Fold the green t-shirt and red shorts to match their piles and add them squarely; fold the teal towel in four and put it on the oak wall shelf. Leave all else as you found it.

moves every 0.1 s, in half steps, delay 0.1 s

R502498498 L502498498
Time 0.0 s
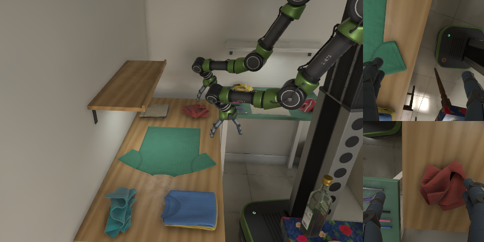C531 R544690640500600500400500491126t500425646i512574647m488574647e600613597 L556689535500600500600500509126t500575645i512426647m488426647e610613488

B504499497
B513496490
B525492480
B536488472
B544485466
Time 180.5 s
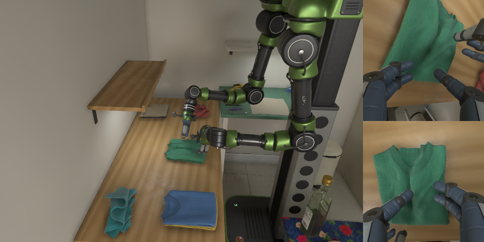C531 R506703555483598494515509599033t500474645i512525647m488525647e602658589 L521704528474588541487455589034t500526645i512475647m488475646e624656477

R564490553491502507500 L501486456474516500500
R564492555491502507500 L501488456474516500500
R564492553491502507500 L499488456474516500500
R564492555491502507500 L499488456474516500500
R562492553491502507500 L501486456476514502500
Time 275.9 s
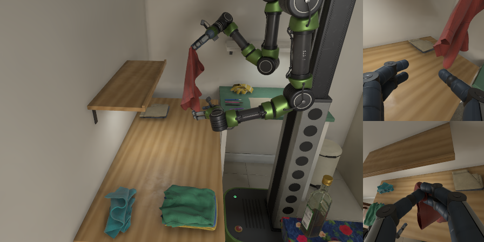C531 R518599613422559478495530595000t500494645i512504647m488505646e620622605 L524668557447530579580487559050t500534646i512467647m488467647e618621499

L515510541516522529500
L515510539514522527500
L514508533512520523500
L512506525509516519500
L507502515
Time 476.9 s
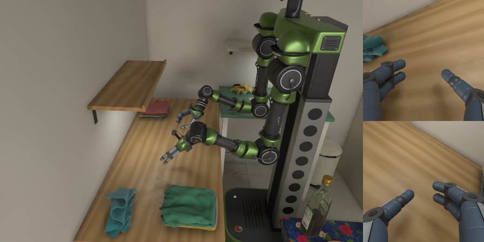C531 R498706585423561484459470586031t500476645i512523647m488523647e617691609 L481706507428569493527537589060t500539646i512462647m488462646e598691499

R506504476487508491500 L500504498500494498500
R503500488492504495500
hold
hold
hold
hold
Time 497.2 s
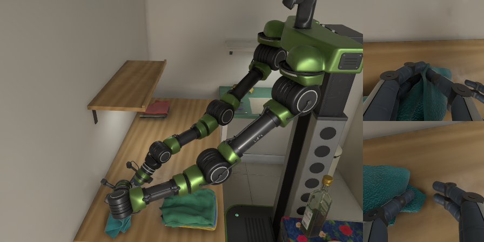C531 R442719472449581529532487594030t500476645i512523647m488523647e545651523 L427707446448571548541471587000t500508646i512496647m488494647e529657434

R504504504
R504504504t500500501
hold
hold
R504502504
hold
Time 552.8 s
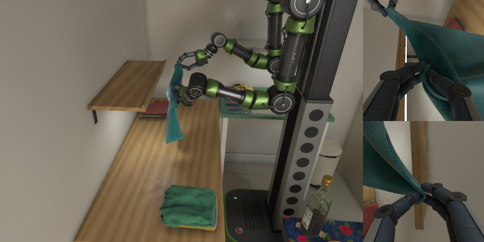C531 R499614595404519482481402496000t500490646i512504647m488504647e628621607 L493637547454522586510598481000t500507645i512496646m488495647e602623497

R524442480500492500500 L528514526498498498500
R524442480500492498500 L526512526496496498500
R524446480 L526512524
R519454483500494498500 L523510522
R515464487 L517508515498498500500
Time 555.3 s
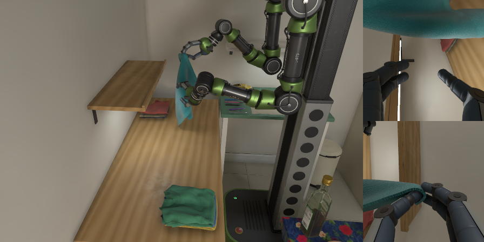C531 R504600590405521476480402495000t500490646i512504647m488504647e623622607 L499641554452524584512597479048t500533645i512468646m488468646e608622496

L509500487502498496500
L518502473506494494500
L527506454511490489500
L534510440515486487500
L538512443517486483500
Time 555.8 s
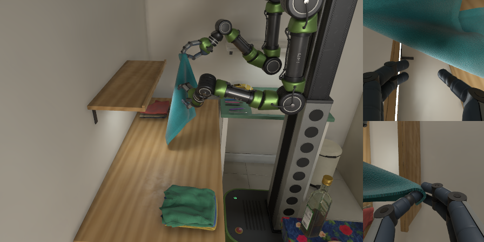C531 R504600590405521476480402495000t500490646i512504647m488504647e623622607 L502642548449523583518597484048t500533645i512468646m488468646e613622496

L537512453517484483500
L534512470521486481500
L533514484526488480500
L533516492532490478500
L532518496534490478500
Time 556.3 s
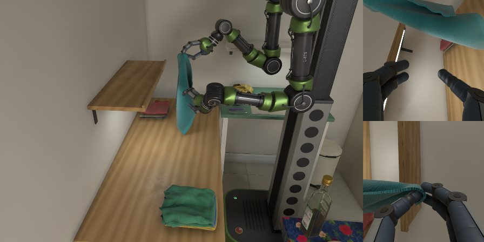C531 R504600590405521476480402495000t500490646i512504647m488504647e623622607 L510645541444516581533594504048t500533645i512468646m488468646e621621497

L530516498534490478500
L530516498534490478500
L530516500534492478500
L530518500534492478500
L530518502534492478500
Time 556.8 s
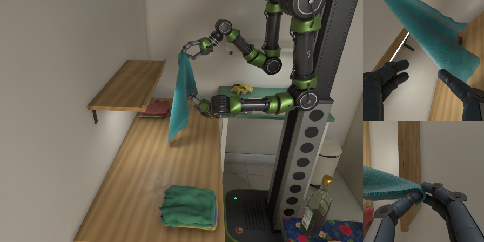C531 R504600590405521476480402495000t500490646i512504647m488504647e623622607 L515648541441507580545585526048t500533645i512468646m488468646e625620499

L530518504534490478500
L528518506534490478500
L527518508532490478500
L527518510532492478500
L527520510534492478500
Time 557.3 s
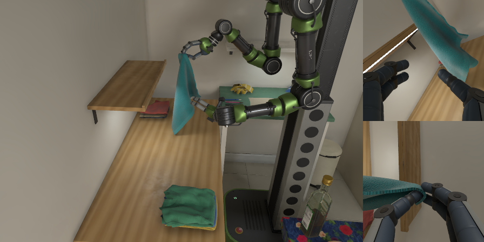C531 R504600590405521476480402495000t500490646i512504647m488504647e623622607 L520652542436498576555568548048t500533645i512468646m488468646e629619499

L525520514534492478500
L523520516534490478500
L523520520534490478500
L523522522534490478500
L520522526534492478500
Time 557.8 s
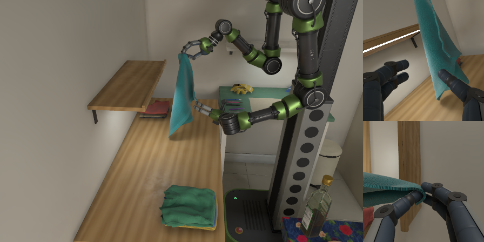C531 R504600590405521476480402495000t500490646i512504647m488504647e623622607 L524656545430491571560545566048t500533645i512468646m488468646e632618498

L518522527534492478500
L516522531534492478500
L516522533534492478500
L515522537532490478500
L513522541532490478500
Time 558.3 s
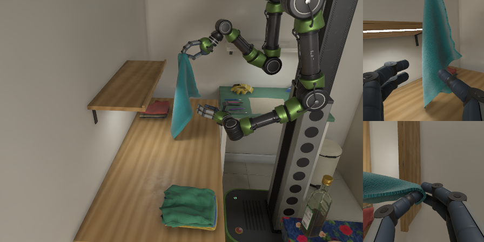C531 R504600590405521476480402495000t500490646i512504647m488504647e623622607 L527660552424486563561518577048t500533645i512468646m488468646e631618493

L511520539528492480500
L508518531523494484500
L507512519
L503506510
L502500504502500498500
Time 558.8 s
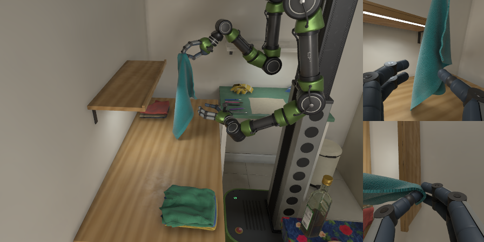C531 R504600590405521476480402495000t500490646i512504647m488504647e623622607 L529664557420486558558500581048t500533645i512468646m488468646e628619488

hold
hold
hold
hold
hold
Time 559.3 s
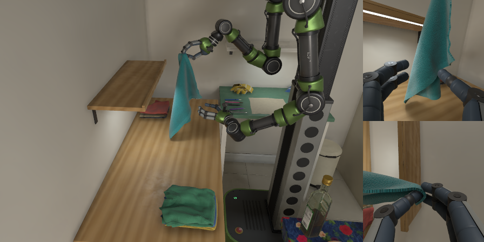C531 R504600590405521476480402495000t500490646i512504647m488504647e623622607 L529664558420486558558500581048t500533645i512468646m488468646e627619488

hold
hold
hold
hold
hold
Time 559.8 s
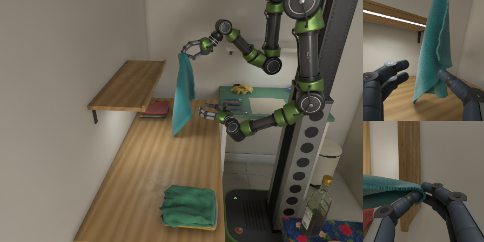C531 R504600590405521476480402495000t500490646i512504647m488504647e623622607 L529664558420486558558500581048t500533645i512468646m488468646e628619488

hold
hold
hold
hold
hold
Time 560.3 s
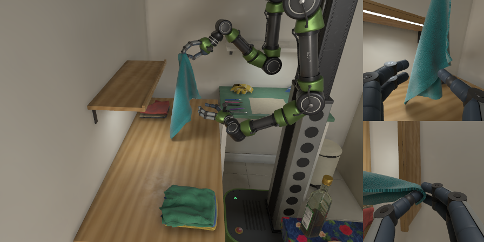C531 R504600590405521476480402495000t500490646i512504647m488504647e623622607 L529664558420486558558500581048t500533645i512468646m488468646e628619488

hold
hold
hold
hold
hold
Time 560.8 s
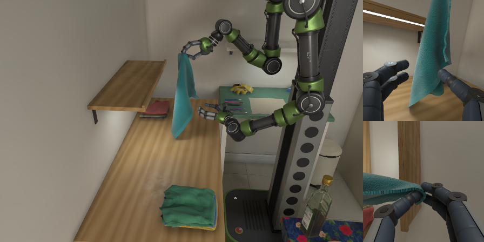C531 R504600590405521476480402495000t500490646i512504647m488504647e623622607 L529664558420486558558500581048t500533645i512468646m488468646e628619488

hold
hold
hold
hold
hold
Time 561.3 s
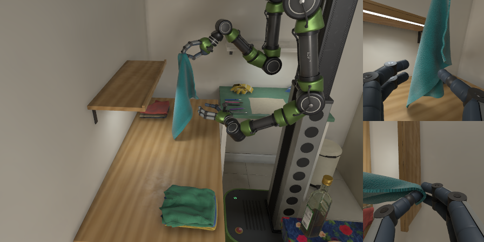C531 R504600590405521476480402495000t500490646i512504647m488504647e623622607 L529664558420486558558500581048t500533645i512468646m488468646e628619488

hold
hold
hold
hold
hold
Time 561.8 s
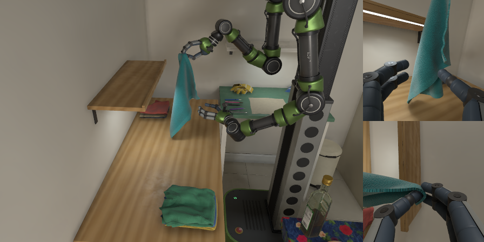C531 R504600590405521476480402495000t500490646i512504647m488504647e623622607 L529664558420486558558500581048t500533645i512468646m488468646e628619488

hold
hold
hold
hold
hold
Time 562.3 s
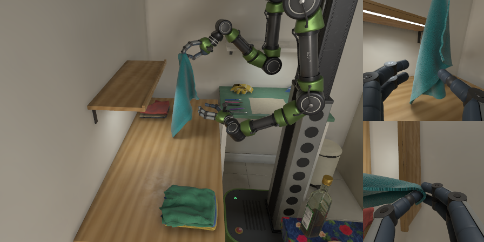C531 R504600590405521476480402495000t500490646i512504647m488504647e623622607 L529664558420486558558500581048t500533645i512468646m488468646e628619488

hold
hold
hold
hold
hold
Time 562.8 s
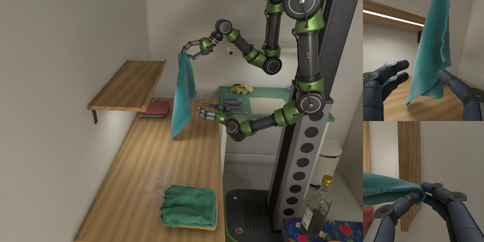C531 R504600590405521476480402495000t500490646i512504647m488504647e623622607 L529664558420486558558500581048t500533645i512468646m488468646e628619488

hold
hold
hold
hold
hold
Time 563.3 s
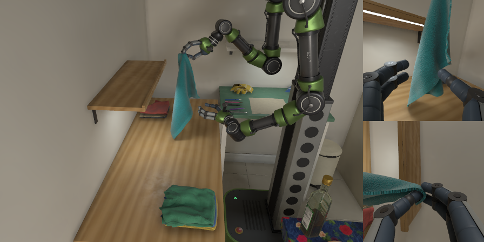C531 R504600590405521476480402495000t500490646i512504647m488504647e623622607 L529664558420486558558500581048t500533645i512468646m488468646e628619488

hold
hold
hold
hold
hold
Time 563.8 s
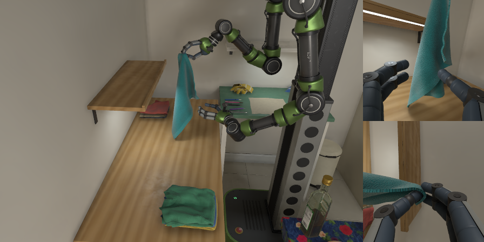C531 R504600590405521476480402495000t500490646i512504647m488504647e623622607 L529664558420486558558500581048t500533645i512468646m488468646e628619488

hold
hold
hold
hold
hold
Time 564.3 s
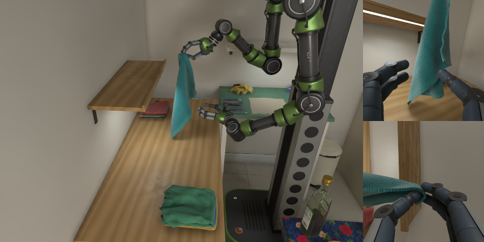C531 R504600590405521476480402495000t500490646i512504647m488504647e623622607 L529664558420486558558500581048t500533645i512468646m488468646e628619488

hold
hold
hold
hold
hold
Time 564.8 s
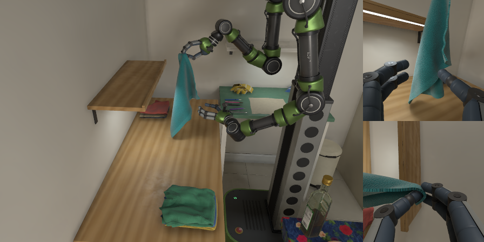C531 R504600590405521476480402495000t500490646i512504647m488504647e623622607 L529664558420486558558500581048t500533645i512468646m488468646e628619488

hold
hold
hold
hold
hold
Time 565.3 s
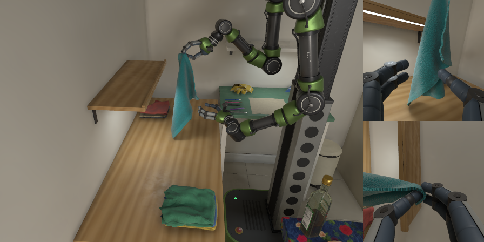C531 R504600590405521476480402495000t500490646i512504647m488504647e623622607 L529664558420486558558500581048t500533645i512468646m488468646e628619488

hold
hold
hold
hold
hold
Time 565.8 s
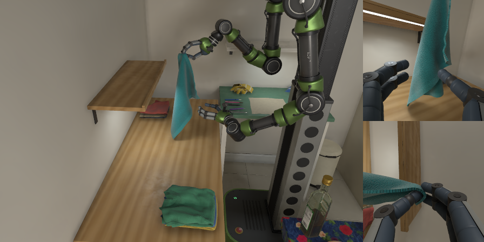C531 R504600590405521476480402495000t500490646i512504647m488504647e623622607 L529664558420486558558500581048t500533645i512468646m488468646e628619488

hold
hold
hold
hold
hold
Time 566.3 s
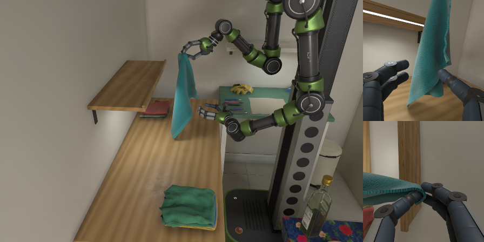C531 R504600590405521476480402495000t500490646i512504647m488504647e623622607 L529664558420486558558500581048t500533645i512468646m488468646e628619488

hold
hold
hold
hold
hold
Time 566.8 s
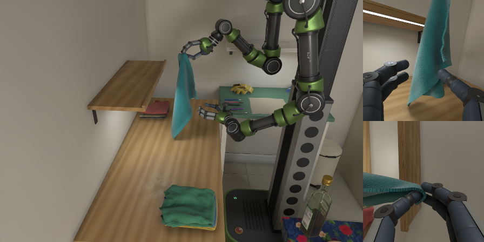C531 R504600590405521476480402495000t500490646i512504647m488504647e623622607 L529664558420486558558500581048t500533645i512468646m488468646e628619488

hold
hold
hold
hold
hold
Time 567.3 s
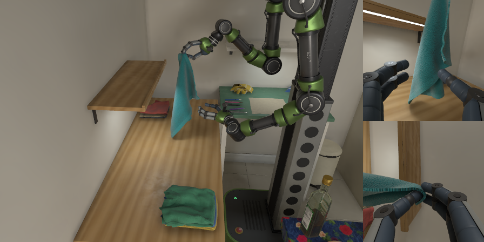C531 R504600590405521476480402495000t500490646i512504647m488504647e623622607 L529664558420486558558500581048t500533645i512468646m488468646e628619488

hold
L503500508502506502500t500499500
L503498520502512502500t500494499i500505500m500505500
L502498532504520504500t500497500i500503500m500503500
L499496540504524504500t500494499i500505499m500505499
L497494544504528504500t500485496i500511497m500511497
L497494544504528504500t500497500i500502500m500502500
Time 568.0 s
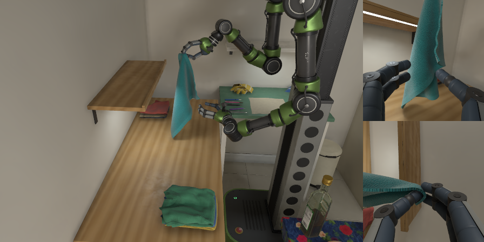C531 R504600590405521476480402495000t500490646i512504647m488504647e623622607 L529663563427483566567500574039t500528645i512472646m488472646e621620490

L495494544504530504500t500504501i500498501m500498501
L493494542504528504500
L491494539504522504500
L489492539502514502500
L485490539
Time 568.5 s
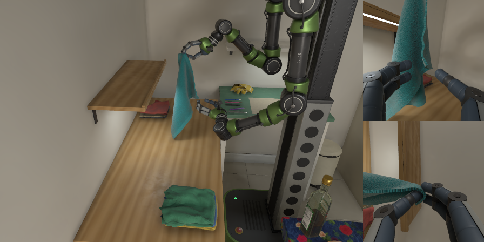C531 R504600590405521476480402495000t500490646i512504647m488504647e623622607 L527662573441479578580500560040t500529645i512472646m488472646e611622494

L481488539
L475490536
L473488534
L476490528
L480492521
